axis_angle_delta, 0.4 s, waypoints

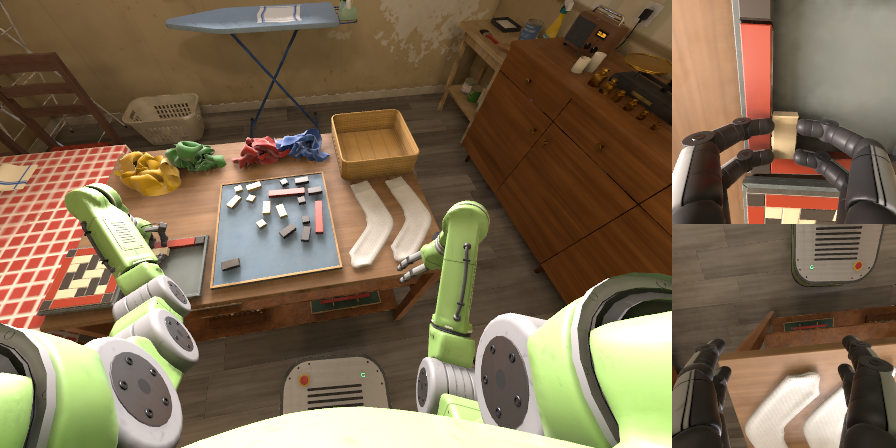R 359 -284 71, 0 0 -100, 0 100 0, 126, tips 18 -74 147, 18 74 147, -18 74 147, -18 -74 147. L 502 523 32, 0 0 -100, -99 -10 0, 20, tips 18 19 130, 18 -17 130, -18 -18 130, -18 19 130. Base. Camera 103 -4 742, 55 -4 -84, -8 -100 0

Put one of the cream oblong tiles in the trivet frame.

right position: 0.0 0.0 0.0; rotation: 0.52 0.85 0.02 0.1
left position: 0.0 0.3 -0.1; rotation: 0.52 -0.78 0.35 0.1; gripper: 2.3; thumb: 0.0 0.2 0.0; index: 0.0 -0.1 0.0; middle: 0.0 -0.1 0.0; ring: 0.0 0.1 0.0
base: 0.0 0.0 0.0
